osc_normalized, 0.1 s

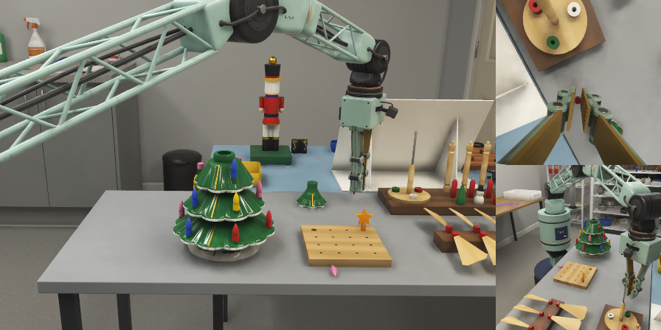R 1091 -170 57, 0 0 -100, -100 -7 0, 11. Base. Camera -134 -677 513, 78 55 -30, 58 -81 1

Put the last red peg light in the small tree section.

[-0.088, 0.031, 0.089, 0.000, -0.006, 0.080, 1.00, 0.000, 0.000, 0.000]
